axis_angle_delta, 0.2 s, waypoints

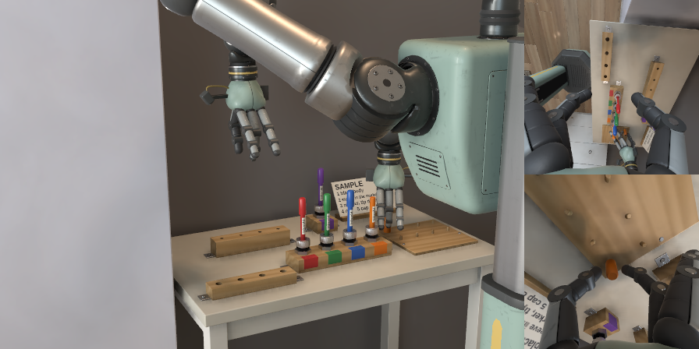R 561 -137 42, -7 3 -100, -86 50 8, 29, tips 0 -24 145, 23 100 132, 0 22 146, -23 100 131. L 449 300 300, -5 1 -100, 100 0 -5, 59, tips 0 39 144, 23 -103 129, 0 -38 147, -23 -102 129. Base. Camera -890 857 647, 88 -39 -27, -41 -91 -2

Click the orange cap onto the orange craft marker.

right position: 0.0 0.0 0.0; gripper: 2.5; thumb: 0.0 0.3 0.0; index: 0.0 0.3 -0.3; middle: 0.0 -0.3 0.0; ring: 0.0 0.3 -0.3
left position: 0.0 0.0 0.0; gripper: 6.0; thumb: 0.0 0.0 0.0; index: 0.0 0.0 0.0; middle: 0.0 -0.1 0.0; ring: 0.0 0.1 0.0
